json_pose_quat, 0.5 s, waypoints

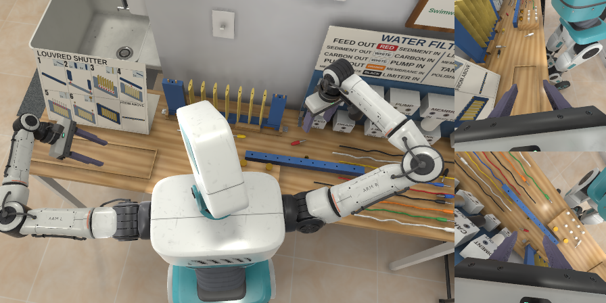R 359 -330 1065, 0 0 -100, -45 89 0, 70. L 358 406 913, -6 -66 -75, -100 9 0, 70. Base. Camera -212 -8 2106, 42 -3 -91, -5 -100 0
{"right": {"position": [0.359, -0.330, 1.065], "rotation": [0.001, 0.233, -0.973, 0.001], "gripper": 0.070}, "left": {"position": [0.358, 0.406, 0.913], "rotation": [0.263, 0.630, -0.690, 0.240], "gripper": 0.070}, "base": [0.000, 0.000, 0.000]}

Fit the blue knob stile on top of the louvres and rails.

{"right": {"position": [0.359, -0.331, 1.066]}, "left": {"position": [0.358, 0.405, 0.913]}, "base": [0.000, 0.000, -0.119]}
